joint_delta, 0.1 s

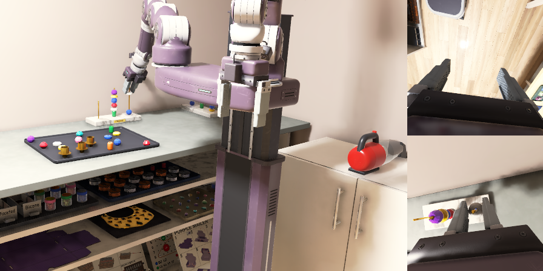R joints 117 74 -6 71 51 17 109, -177 -769 141, -2 -53 -85, -100 3 0, 30. L joints 34 10 16 117 0 37 -34, 323 364 309, 0 0 -100, 0 100 0, 94. Torso joints 871. Base. Camera 1077 1025 534, -67 -69 -26, -72 69 5

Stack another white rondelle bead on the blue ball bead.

R500557520444569485430490 B500500500
